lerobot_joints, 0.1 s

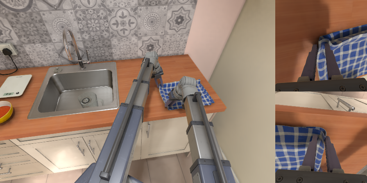R joints -32 108 108 13 -77 -15, 588 232 940, 8 30 -95, -73 67 15, 18. L joints 22 128 128 17 -84 -158, 708 361 940, 20 -23 -95, 68 -67 31, 18. Torso joints 678. Camera 26 49 1630, 56 41 -72, 59 -81 0
{"right_j1.pos": -32.4, "right_j2.pos": 107.5, "right_j3.pos": 107.7, "right_j4.pos": 12.5, "right_j5.pos": -77.0, "right_j6.pos": -15.3, "right_grip.pos": 22, "left_j1.pos": 22.0, "left_j2.pos": 128.3, "left_j3.pos": 128.3, "left_j4.pos": 17.0, "left_j5.pos": -84.1, "left_j6.pos": -157.5, "left_grip.pos": 22, "t1.pos": 677.8}

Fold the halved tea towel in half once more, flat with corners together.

{"right_j1.pos": -33.4, "right_j2.pos": 103.4, "right_j3.pos": 103.6, "right_j4.pos": 13.3, "right_j5.pos": -75.8, "right_j6.pos": -14.1, "right_grip.pos": 22, "left_j1.pos": 22.7, "left_j2.pos": 130.5, "left_j3.pos": 130.4, "left_j4.pos": 17.5, "left_j5.pos": -85.8, "left_j6.pos": -157.7, "left_grip.pos": 22, "t1.pos": 677.8}
